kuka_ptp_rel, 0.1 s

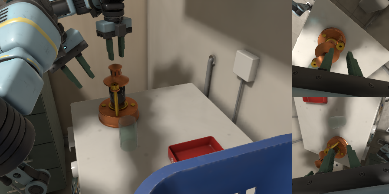R joints 118 34 -67 129 -96 100 148, 418 -92 239, 39 16 -91, -74 -53 -41, 32. L joints 124 29 -80 96 -80 103 -163, 494 120 219, -1 0 -100, 79 62 -1, 32. Torso joints 417. Base. Camera 553 -681 537, 5 85 -52, 100 -6 -1

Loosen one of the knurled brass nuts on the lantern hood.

L: PTP_REL {A1 -1.01, A2 0.24, A3 -0.41, A4 0.69, A5 -0.90, A6 -0.83, A7 0.20}
